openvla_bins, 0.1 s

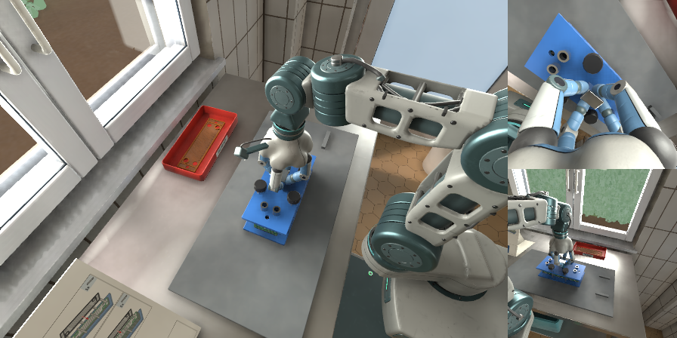R 68 19 653, 2 59 81, 40 -75 53, 25, tips 0 -22 156, 12 0 157, 0 22 157, -14 0 157. Base. Camera 1570, -2 -58 -81

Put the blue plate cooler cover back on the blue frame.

128 128 128 128 128 128 16 128 128 128 128 128 128 128 128 128 128 128 128 128 128 128
